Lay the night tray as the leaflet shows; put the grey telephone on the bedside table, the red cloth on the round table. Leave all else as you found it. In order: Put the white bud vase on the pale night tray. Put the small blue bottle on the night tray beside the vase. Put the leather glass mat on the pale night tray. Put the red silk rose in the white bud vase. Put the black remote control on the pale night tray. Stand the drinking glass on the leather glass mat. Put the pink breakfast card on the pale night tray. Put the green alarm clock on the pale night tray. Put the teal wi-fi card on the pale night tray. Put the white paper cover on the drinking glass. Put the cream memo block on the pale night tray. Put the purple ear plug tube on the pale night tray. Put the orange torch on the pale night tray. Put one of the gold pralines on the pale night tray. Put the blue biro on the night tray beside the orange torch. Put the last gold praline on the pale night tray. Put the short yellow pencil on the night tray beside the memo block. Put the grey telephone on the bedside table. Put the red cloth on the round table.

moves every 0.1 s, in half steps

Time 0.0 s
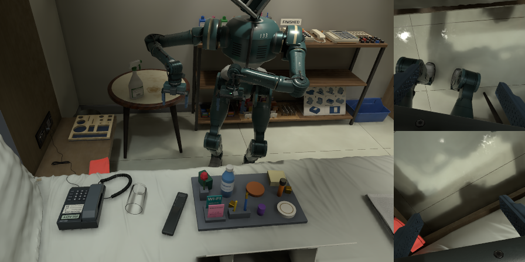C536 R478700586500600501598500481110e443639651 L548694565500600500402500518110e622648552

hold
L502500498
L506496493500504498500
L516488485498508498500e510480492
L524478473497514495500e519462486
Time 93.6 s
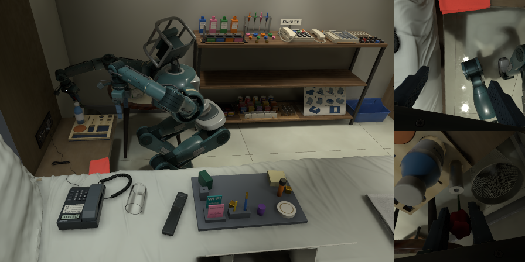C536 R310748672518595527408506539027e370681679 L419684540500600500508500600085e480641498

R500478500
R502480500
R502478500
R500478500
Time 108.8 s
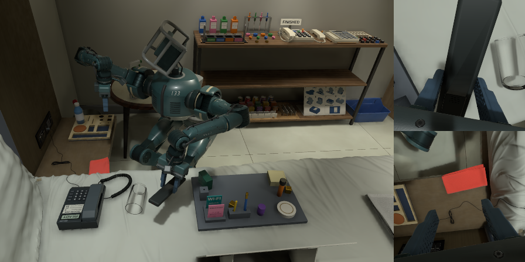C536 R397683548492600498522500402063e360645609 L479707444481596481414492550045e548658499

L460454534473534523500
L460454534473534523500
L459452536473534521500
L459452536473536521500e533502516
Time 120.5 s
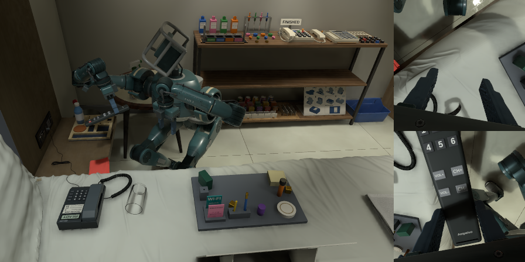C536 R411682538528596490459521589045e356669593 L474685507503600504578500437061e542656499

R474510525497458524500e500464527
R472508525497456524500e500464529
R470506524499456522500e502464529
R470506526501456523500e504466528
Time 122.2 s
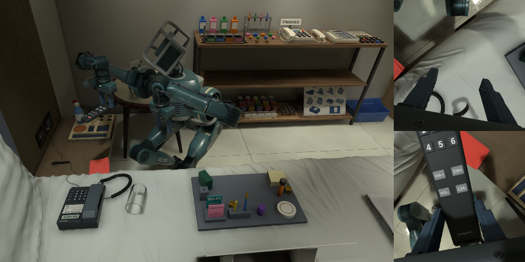C536 R397685557500600500415500553045e358654613 L468685510503600504573500432061e538656497

B487502439
B486502437
B487502441
B489501451
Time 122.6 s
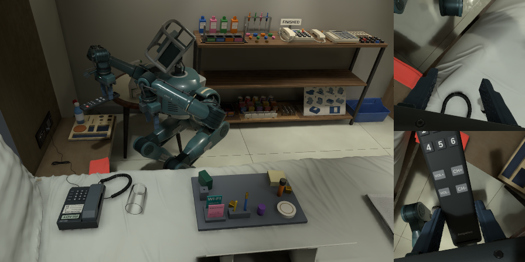C536 R393685575500600500424500565045e365654640 L456685517504600503561500421061e521656493

B493500466
B497500484
B498500489
B495499477
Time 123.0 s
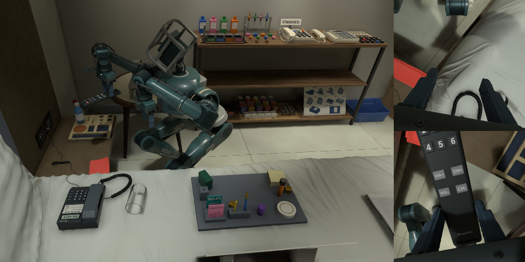C536 R392685584500600500430500571045e368654650 L450685521504600503555500416061e514656492

B491498458
B488498444
B486498437
B486498437
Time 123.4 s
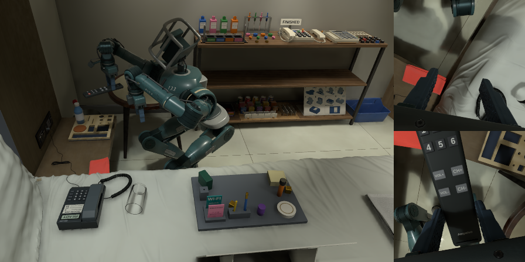C536 R391685601500600500441500581045e378654671 L440685531505600503542500409061e498656493

B488498444
B491498456
B494499474
hold
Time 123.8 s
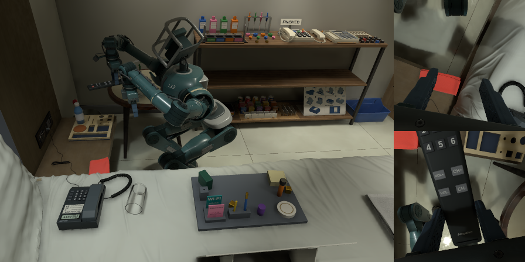C536 R393685618500600500452500588045e389654688 L432685542505600502530500404061e484656496

hold
hold
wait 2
R500500500
Re513480507
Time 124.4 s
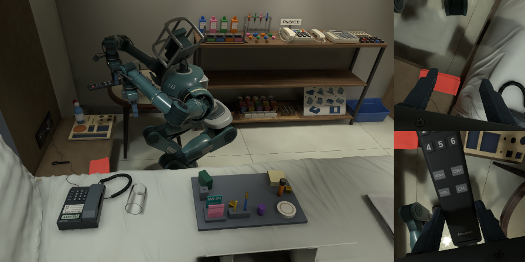C536 R393685617500600500452500588045e389654688 L432685541505600502530500405061e485656496

Re524464511
Re528460512
Re527464508
Re527466506
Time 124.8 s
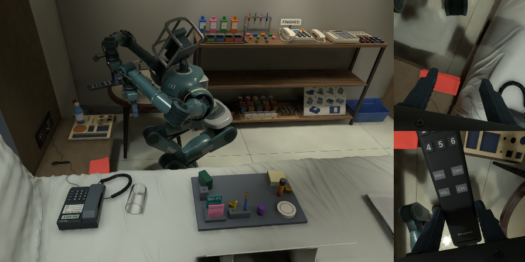C536 R393685617500600500452500588045e395646690 L432685541505600502530500405061e485656496

hold
hold
hold
R494512501500502500500
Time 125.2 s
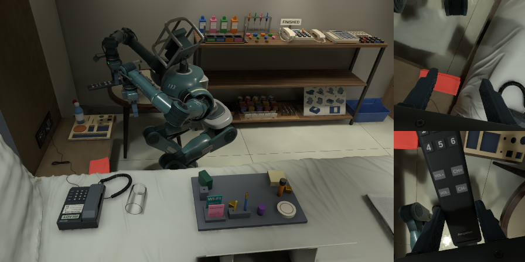C536 R393685617500600500452500588045e397644691 L432685541505600502530500405061e485656496

R485528501500504500500e495508505
R475552503500506500500e490516506
R466572505500508502500e486526509
R458588505500512500500e482536508
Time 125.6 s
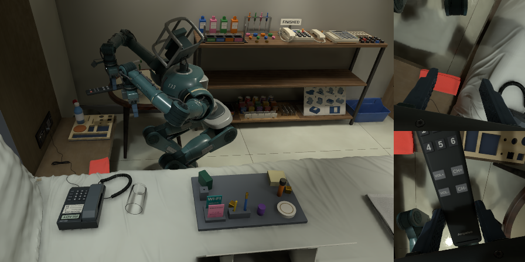C536 R390693618501600500455500589045e395647692 L432685541505600502530500405061e485656496

R454594504500514500500e479538504
R452598504500514502500e479538502
R452598504500512502500e480538500
R452598504500512502500e480540496
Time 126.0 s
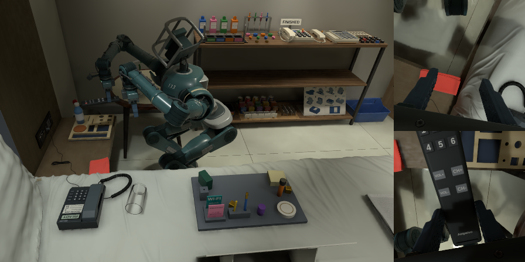C536 R380714619500600500464500593045e390656692 L432685541505600502530500405061e485656496

R452598504500512502500e480540496
R452598506500512502500e481538492
R452598506500514500500e481538486
R452598504500514500500e481540484
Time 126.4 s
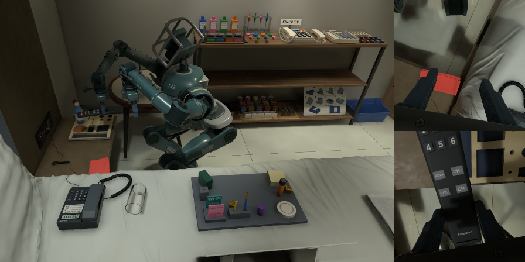C536 R368738620501600501474500597045e386664690 L432685541505600502530500405061e485656496

R454596504500512502500e482542482
R454596504500512502500e482542478
R454596504500512502500e483546476
R456590503498512502500e485544474
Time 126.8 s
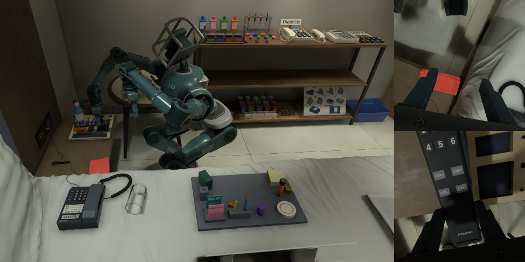C536 R360756620501600501482499598045e382674685 L432685541505600502530500405061e485656496

R461580502498510502500e488546479
R471558502500508502500e491548486
R481536502e497536497
R489516502e498516498
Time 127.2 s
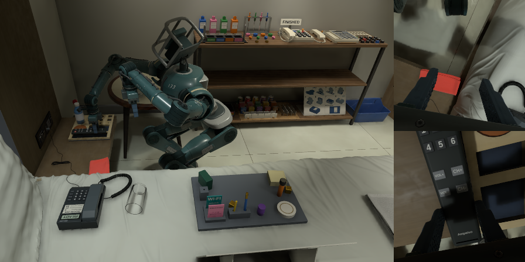C536 R353772621500600500489500599045e380683682 L432685541505600502530500405061e485656496

R496506499500502500500
R500498498
hold
hold
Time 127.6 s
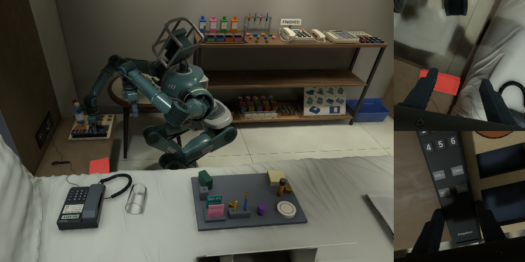C536 R352773621500600500490500599045e380683681 L432685541505600502530500405061e485656496

hold
hold
R500498500
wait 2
R500504500
R502508500502498498500
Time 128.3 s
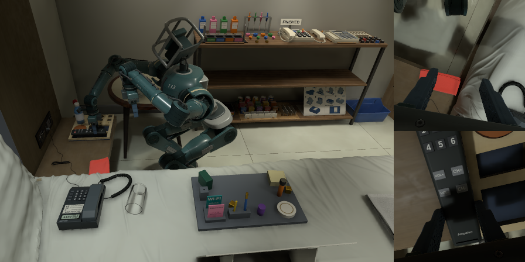C536 R352773621500600500490500599045e380684681 L432685541505600502530500405061e485656496

R502514500
R502514500
R500514500
R500508500
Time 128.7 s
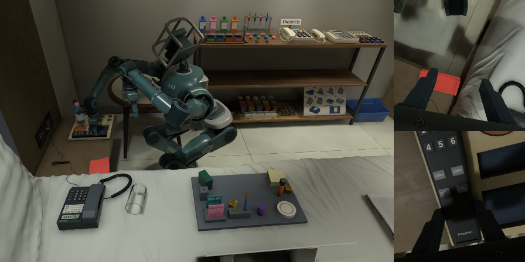C536 R352776621501600501489499599045e379685680 L432685541505600502530500405061e485656496

R500504500
hold
hold
hold
R500500500
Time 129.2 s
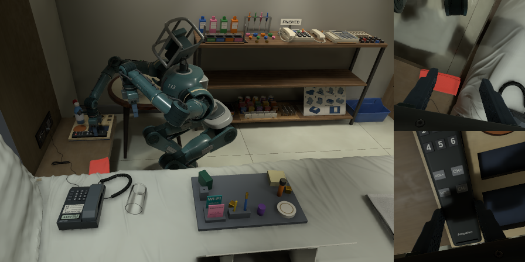C536 R352777621501600501489499599045e379686680 L432685541505600502530500405061e485656496

R500502500
R500506500
R500508500
R500510500
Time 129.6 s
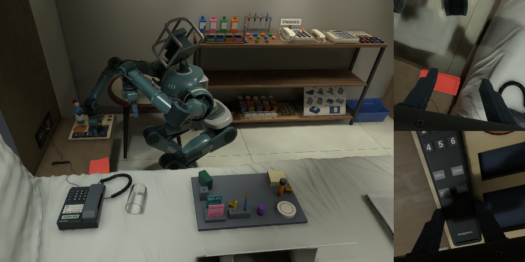C536 R352779621501600501489499599045e379686680 L432685541505600502530500405061e485656496

R500510500
R500510500
R500508500
R500506500
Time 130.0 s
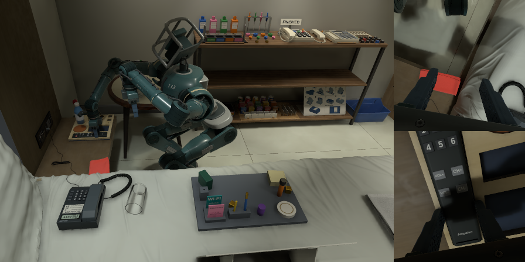C536 R353781621501600501489499599045e379687679 L432685541505600502530500405061e485656496

hold
hold
R500500500500502500510
R500500500500502500505
hold
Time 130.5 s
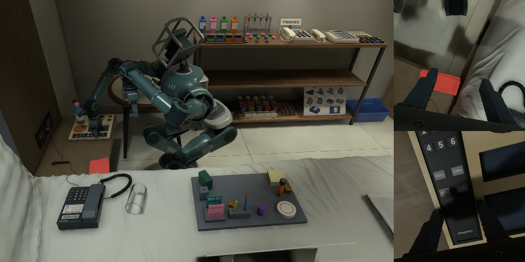C536 R353781621501600501490499599050e379688679 L432685541505600502530500405061e485656496

hold
R500498500
R500494500
R502482500
R506466499
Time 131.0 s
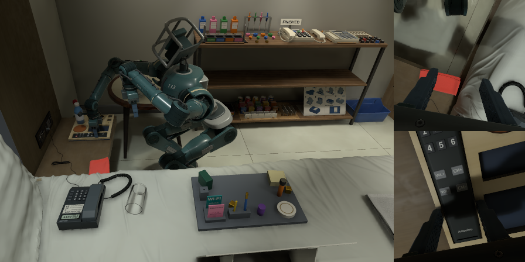C536 R353780621501600501490499599050e379687680 L432685541505600502530500405061e485656496

R513448499500504500500e505464515
R523432497500506500500
R533418497500508500500
R540410496500510500500
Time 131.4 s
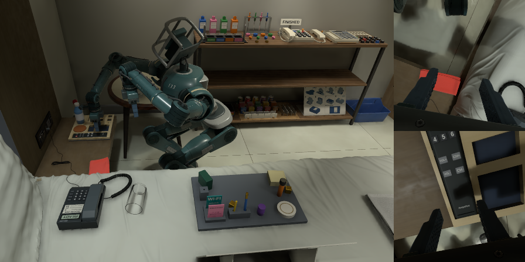C536 R357765621501600501493499600050e381679684 L432685541505600502530500405061e485656496

R542406495500512500500
R542408495500512500500e515454524
R542408497500510500500e516454520
R542408497500510498500e517456516
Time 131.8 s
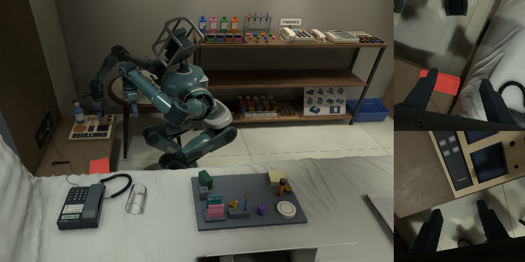C536 R366745620500600501502499600050e384669690 L432685541505600502530500405061e485656496

R542408495500510498500e516460512
R542408495500510500500e516462512
R542408495500512500500e517460508
R544408495500512498500e517460506
